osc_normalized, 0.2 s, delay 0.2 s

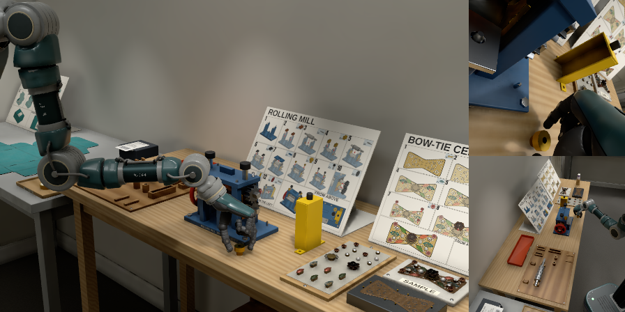R 84 -646 15, -25 -9 -96, 35 -94 0, 22, tips 14 20 124, 15 73 126, 7 43 66, -10 41 58, -22 40 53. Base. Camera -1207 -813 648, 95 13 -29, 14 -99 0

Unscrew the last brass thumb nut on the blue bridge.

[0.000, 0.000, 0.083, 0.000, 0.000, 0.000, 0.51, 0.000, 0.000, 0.000, 0.000, 0.000, 0.000, 0.002, 0.000, 0.010, 0.001, -0.002, 0.010, 0.001, -0.002, 0.014, 0.000, 0.000, 0.000]
